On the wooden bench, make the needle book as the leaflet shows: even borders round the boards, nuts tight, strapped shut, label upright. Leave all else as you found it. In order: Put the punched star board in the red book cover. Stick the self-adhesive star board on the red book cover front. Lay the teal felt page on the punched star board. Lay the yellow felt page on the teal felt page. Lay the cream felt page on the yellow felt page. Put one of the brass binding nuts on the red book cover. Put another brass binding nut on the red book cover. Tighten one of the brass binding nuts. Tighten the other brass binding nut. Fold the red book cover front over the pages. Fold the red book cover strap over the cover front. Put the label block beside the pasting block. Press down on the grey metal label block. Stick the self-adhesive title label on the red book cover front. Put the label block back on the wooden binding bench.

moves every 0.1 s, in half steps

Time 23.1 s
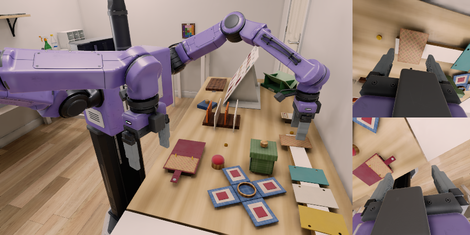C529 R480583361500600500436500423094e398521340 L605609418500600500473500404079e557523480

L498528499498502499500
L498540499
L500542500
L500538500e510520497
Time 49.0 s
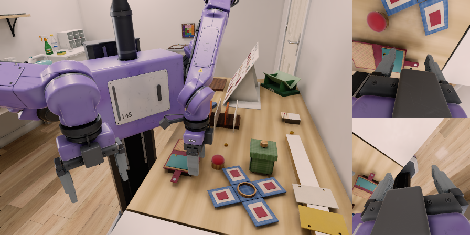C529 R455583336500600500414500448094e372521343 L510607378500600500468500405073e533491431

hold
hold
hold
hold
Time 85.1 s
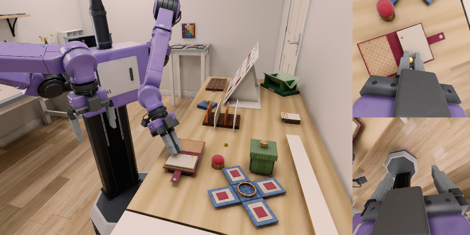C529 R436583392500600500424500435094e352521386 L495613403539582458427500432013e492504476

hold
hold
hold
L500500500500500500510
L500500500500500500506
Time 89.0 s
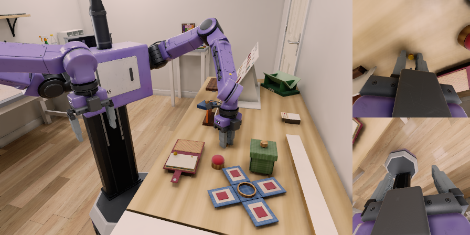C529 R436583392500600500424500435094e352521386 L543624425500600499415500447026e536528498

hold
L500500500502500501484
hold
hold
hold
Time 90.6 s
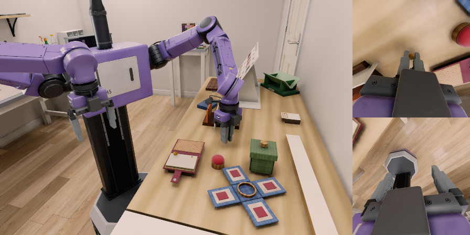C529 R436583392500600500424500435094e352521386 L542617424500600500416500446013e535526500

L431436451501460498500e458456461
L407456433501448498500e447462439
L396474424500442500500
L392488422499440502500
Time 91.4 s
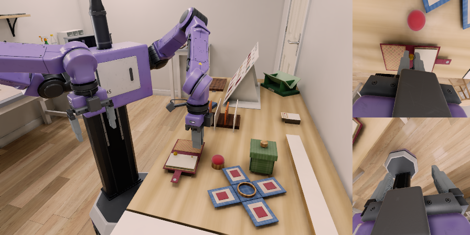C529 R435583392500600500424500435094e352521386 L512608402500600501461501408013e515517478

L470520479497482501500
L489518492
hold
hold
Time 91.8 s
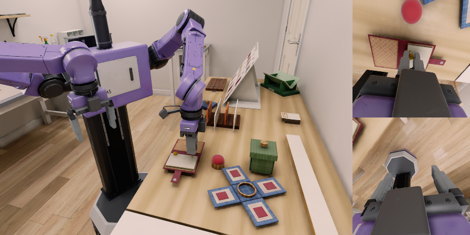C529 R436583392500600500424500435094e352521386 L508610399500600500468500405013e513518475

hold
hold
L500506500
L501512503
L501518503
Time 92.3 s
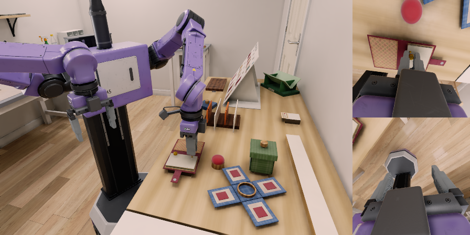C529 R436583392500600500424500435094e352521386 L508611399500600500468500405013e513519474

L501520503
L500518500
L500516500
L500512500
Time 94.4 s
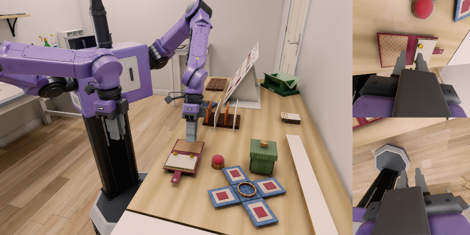C529 R452590395499600500469500405021e369519381 L508607411490592463472462412026e523509497

R575532516501426498500 L489502562446498520500
R575532516501426498500e583528482 L488508551455500516500
R575530516499426497500e579532484 L491514534469500510500
R576530515499426497500e577536488 L494518519483500506500
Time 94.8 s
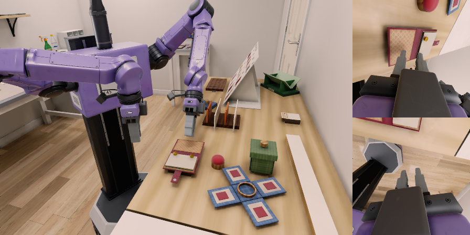C529 R465595398499600500512500401021e383523378 L506608420482579441476439425026e527508512

R575530514501426498500e577536492 L498516508
R575532514501426498500e577538497
R575530516501428498500e575538500
R575530516499428497500e574544502
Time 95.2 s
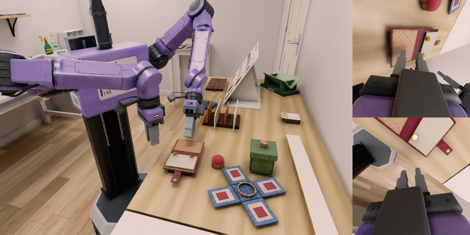C529 R478600401500600501553501415021e397529377 L506610420482578440477437426026e527508512

R575530516499426497500e574546506
R574532515498428499500e572550510
R566534513500436500500
R553534511498446499500
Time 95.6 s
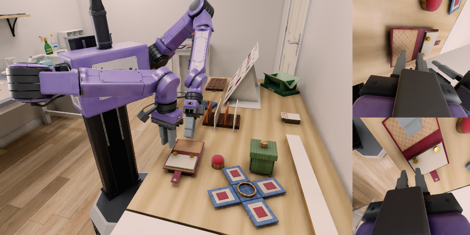C529 R490606404499600501582501443021e409537379 L506610420482578440477437425026e527508512

R536534506499464497500
R520530502499480497500
R507520499501492498500
hold
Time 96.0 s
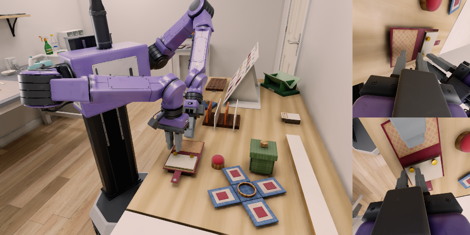C529 R493610404500600500589500454021e414542380 L506610420482578440477437425026e527508512

hold
hold
R500508500500484500500 L498510499
R500514500500464500500 L499518497500498500500
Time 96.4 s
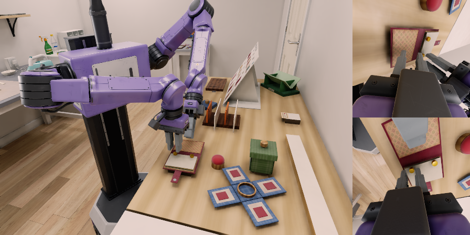C529 R493611404500600501591500459021e414542380 L506611420482578440477437425026e527508512

R500516500498430499500e501534494 L499524497
R502512501498402499500e499542493 L501522498
R502508501500382500500e499548493 L500518500
R502508501500374500500e498546495 L502516501
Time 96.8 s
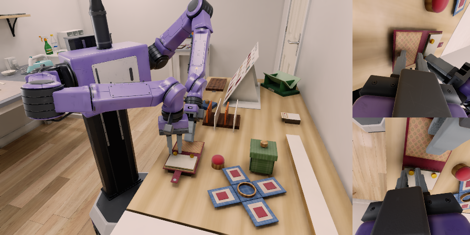C529 R493613405500600500599500515021e414549379 L506614420482578440478437425026e525508507

R500506500500372500500e494542494 L500512500
R500508500499370497500 L500512500
R500506500501370498500e496544498
R501506498501370498500 Le493496487
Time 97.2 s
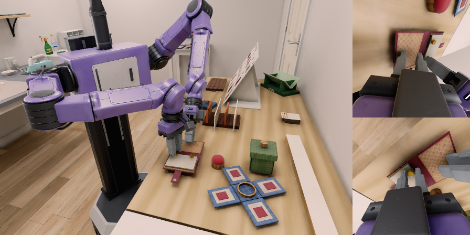C529 R493614405501600500561499579021e414556378 L506615420482578440478437425025e525508506

R501508498500372500500
R501506498498372499500e501540503
R500506500498370499500
R500506500500370500500e502542505
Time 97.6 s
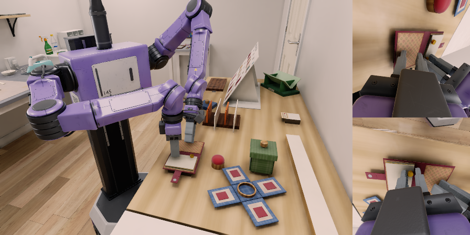C529 R493615405500600500489500599021e413563378 L506615420482578440478437425025e524507505

R500506500500370500500
R501506498500378500500e501540507
R500504500501414498500
R501502498500454500500
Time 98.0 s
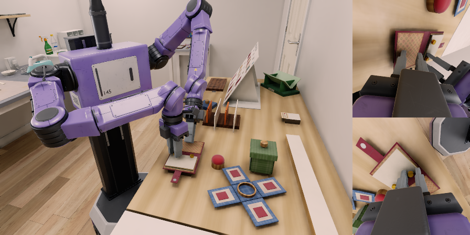C529 R493616405501600501432500573021e413569379 L506615420482578440478437425025e524507505

hold
hold
hold
hold
R500500500500516500479
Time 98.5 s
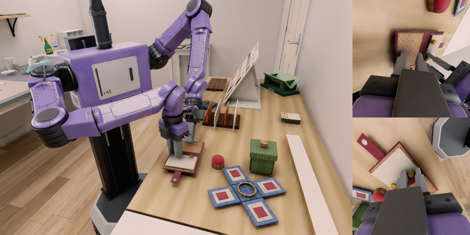C529 R493616404500600501429500570021e414570379 L506615420482578440478437425025e524507505

R500500500500536500500
R500500500500574500500e500480496
R501500498500606500500
R501502498502630501500e498468495
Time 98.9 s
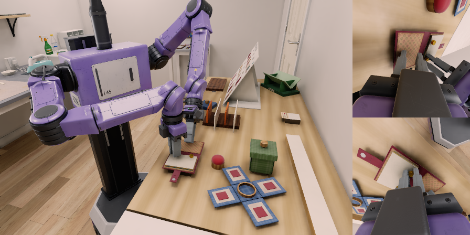C529 R493616404500600500459500591013e413566379 L506615420482578440478437425025e525508505

R500502500502638501500
R502502501502640501500e497466496
R502500501500640500500 Le499500493
R501500503500640500500
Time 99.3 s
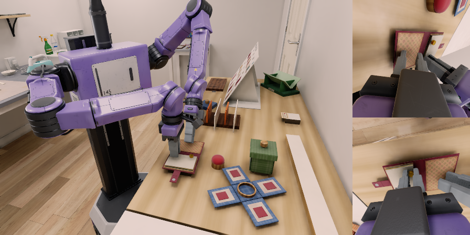C529 R493616404501600500538499592013e413560378 L506615420482578440477437425026e524507505

R501500503502640501500e502462501
R501500503502640501500
R501500503502640501500e503458504
R503500504502640501500
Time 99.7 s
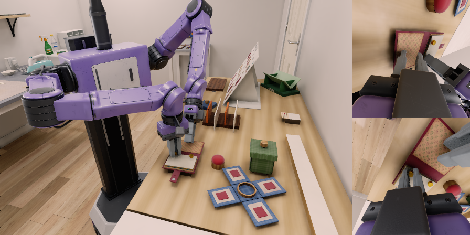C529 R493616404501600500594500534013e414553378 L506615420482578440477437425026e525508506

R503502504502640501500e510462508
R503502504502640501500
R503502504502640501500e509464509
R504502502502640501500
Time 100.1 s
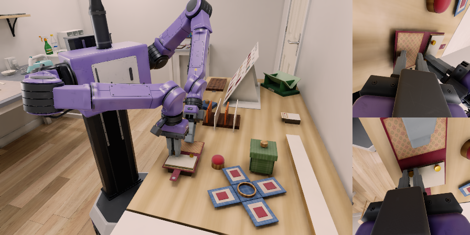C529 R493616404500600500588500453013e415545380 L506615420483578440478437425026e524507505

R504502502502642501500e508458514
R504502502500642500500
R504502502500640500500e508456518
R504500502500640500500
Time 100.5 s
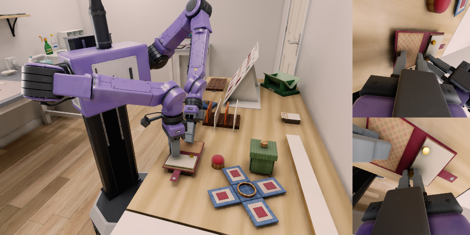C529 R493616404500600500524500403013e416537382 L506615420483578440478437425026e524507505

R504500500502640501500e511460522
R504500500502640501500
R504500500502640501500e512456527
R504500500500640500500e513456530
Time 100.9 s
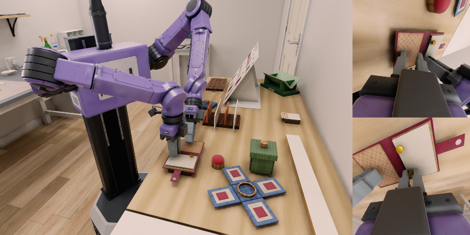C529 R493616404499600501454500411013e418530386 L506615420483578440478437425026e524507505

R504500500500640500500
R503500499500640500500e515456535
R503500499500642500500
R503500499499642502500e517458544
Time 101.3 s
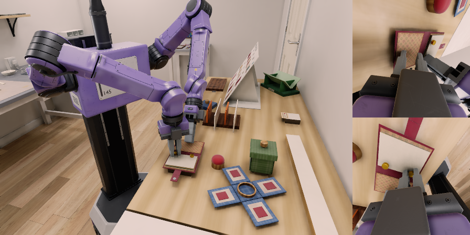C529 R493616405500600501401501485013e420522392 L506615420483578440478437425026e524507505

R501500498499640502500
R501500498501640503500
R500500500502632501500
R500500500500594500500e520466554
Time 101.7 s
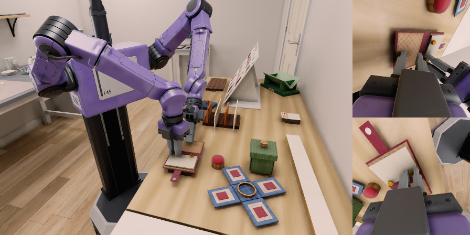C529 R493616405501600502422499562013e423515401 L506615420482578440478437425026e524507505

hold
R500500500499516502500
hold
hold
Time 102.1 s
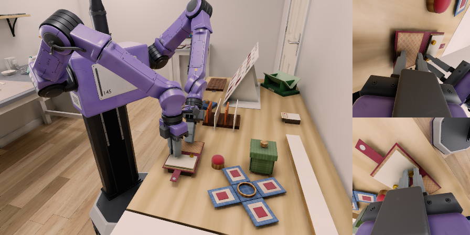C529 R493616405501600501437500578013e425512406 L506615420482578440478437425026e525507505

hold
R500500500500484500510
R500500500500464500508
R500500500500426500500
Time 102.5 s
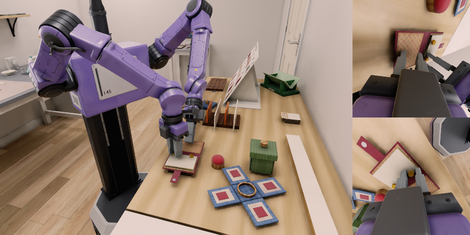C529 R493616405501600501431500573021e425513405 L506615420482578440478437425025e525507505

R499500497500394500500e484528455
R501500498500372500500
R501500498500364500500e481542444
R501500498500360500500
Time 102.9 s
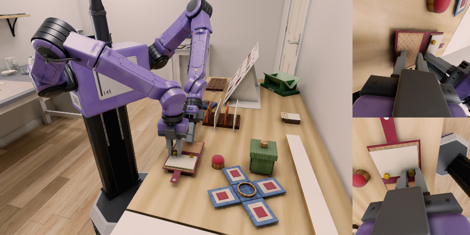C529 R493616405500600501403500523021e422518397 L506615420482578440478437425026e525507505

R501500498500360500500e481546451
R501502498500360500500
R501502498500360500500e484550459
R501502498500360500500
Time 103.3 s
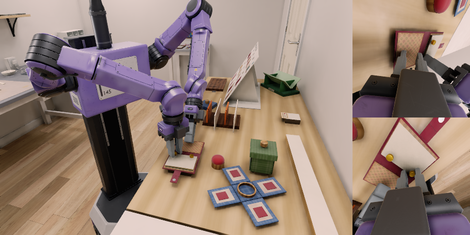C529 R493616405500600501424500435021e419526389 L506615420482578440478437425025e525507505

R501500498501360498500e486548467
R501500498501360498500
R500500500500360500500e488548473
R500502500498360499500
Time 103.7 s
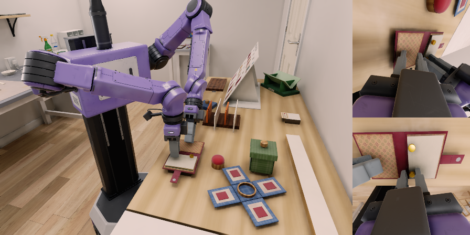C529 R493616405500600501497501400021e417533384 L506615420482578440478437425026e525508505

R500502500500360500500e492550477 L500506500500500500500
R501502498500360500500
R501502498500360500500e491546484
R501500498501360498500
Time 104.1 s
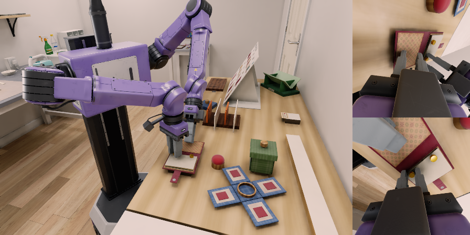C529 R493616405500600500564501424021e415541381 L506615420482578439478437426026e524507505

R500500500499360497500e492548486
R500500500498360499500
R501502498498360499500e498548492
R501502498500360500500
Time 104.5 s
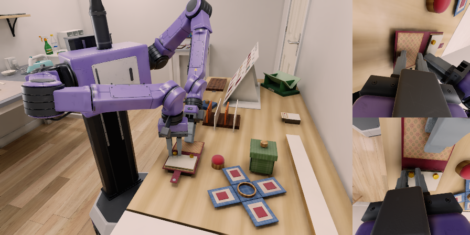C529 R493616404500600500600500507021e414549379 L506615420482578439478437426026e524507505

R501502498500360500500e498546495
R500502500500360500500 Le502504496
R500500500501360498500
R500502500501360498500
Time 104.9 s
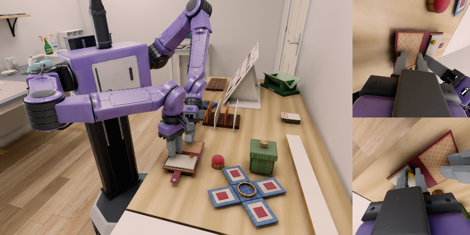C529 R493616405500600500562500578021e414557378 L506615420482578439478437426025e524507505

R503500499501360498500e496540500
R502500501498360499500
R500502500498360499500e498546504
R500502500498360499500
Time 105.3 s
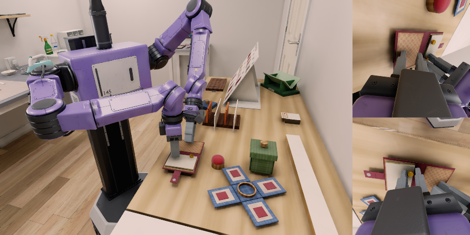C529 R493616405501600500484500599021e413563378 L506615420482578439478437426025e524507505

R500502500500366500500e499542506
R501500498500406500500
R501500498500450500500
hold
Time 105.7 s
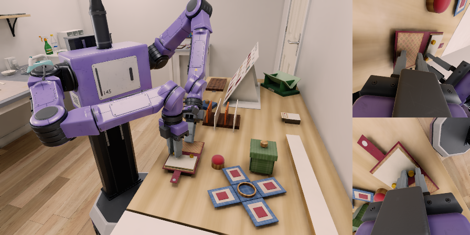C529 R493616404501600501430500572021e413568379 L506615420482578439478437426026e524507505

hold
hold
hold
R500502500500516500479
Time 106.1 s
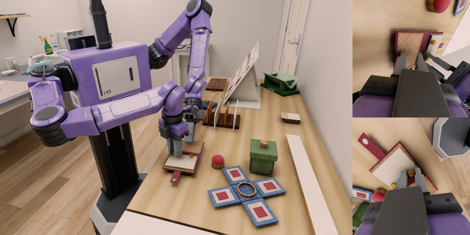C529 R493616405501600501429500571020e413568379 L506615420482578439478437426025e524507505

R499502497500536500500
R499502497502572501500e500478496
R498502499502602501500e498474495
R498502499502624501500
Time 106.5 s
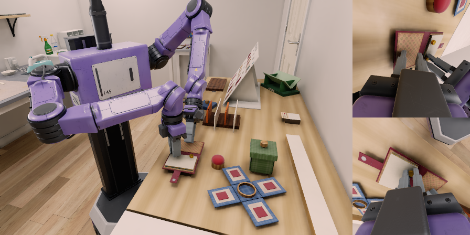C529 R493616404501600501466500594013e413565378 L506615420482578439478437426025e525507505

R498500499499632502500e502462496
R498500499501634503500 Le499500493
R500502500501634503500e504464500
R499500502502634501500
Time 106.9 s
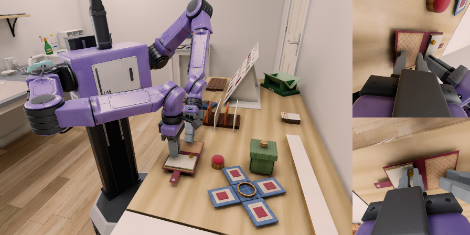C529 R493616404501600500543499590013e413559378 L506615420482578439477437426026e525508505

R499500502500634500500e502462501
R499500502502634501500
R501500503502632501500e503462504
R501500503502632501500e506462506
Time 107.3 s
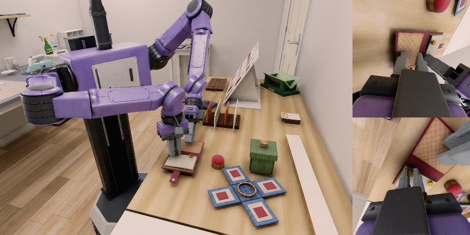C529 R493616404501600500595499533013e413552378 L506615420482578440477437426026e525508506

R503500504501634503500
R503500504502634501500e507460508
R504500502502634501500
R504502502500634500500e508464511
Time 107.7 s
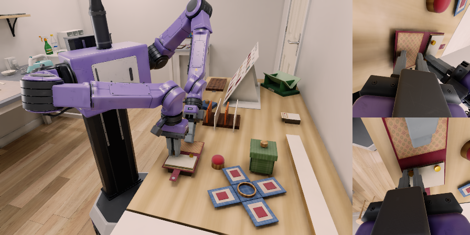C529 R493616404500600500590500456013e414545379 L506615420483578440477437426026e525507505

R504502502500634500500
R504502502500634500500e507458516
R504502500502634501500
R504502500502634501500e510460519
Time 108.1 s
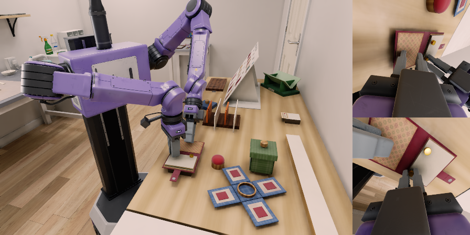C529 R493616404500600500531500405013e416538382 L506615420483578439478437426026e524507505

R504500500502634501500
R504500500500634500500e509460521
R504500500500634500500
R503500499500634500500e512458527
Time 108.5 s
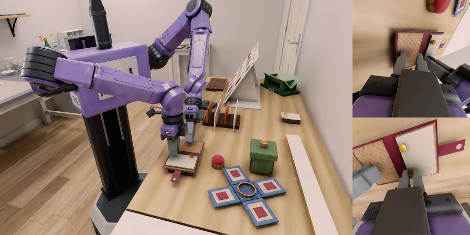C529 R493616404500600501454501411013e417530386 L506615420483578439478437426026e524507505

R503500499500634500500
R503500499500634500500e513458535
R503500499499634502500
R501500498499634502500e516460541
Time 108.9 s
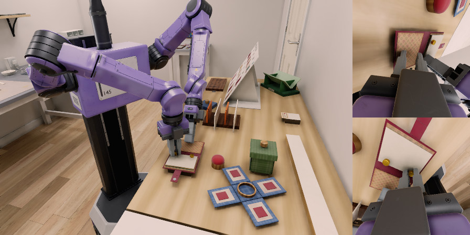C529 R493616405500600501408501462013e419523392 L506615420483578439478437426025e524507505

R501500498499634502500
R499500497500634500500
R499500497500632500500e517462548
R499500497501632503500
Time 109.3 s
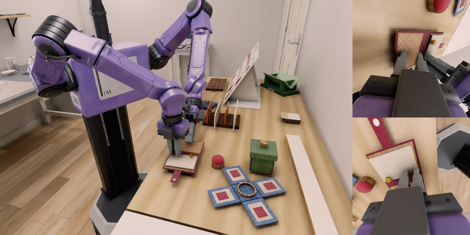C529 R493616405501600501408501539013e422516400 L506615420482578439478437426025e525508505

R498500499501626503500e529462573
R498500499499590502500
hold
R498500499499516502500
